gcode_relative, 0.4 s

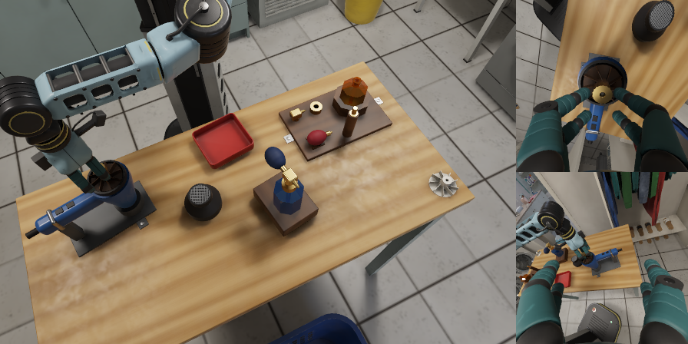R 415 -281 411, 58 56 -60, 44 -83 -34, 112, tips 19 -66 131, 19 66 131, -19 66 131, -19 -66 131. L 529 -29 194, 0 0 -100, 66 75 0, 30, tips 19 23 131, 19 -23 131, -19 -23 131, -19 23 131. Base. Camera 833 353 824, -46 -6 -89, -7 100 -4

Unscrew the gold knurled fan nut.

T2 G91 G1 X-15.7 Y-3.3 Z0.1 A0.0 B0.0 C-48.0 S30.7
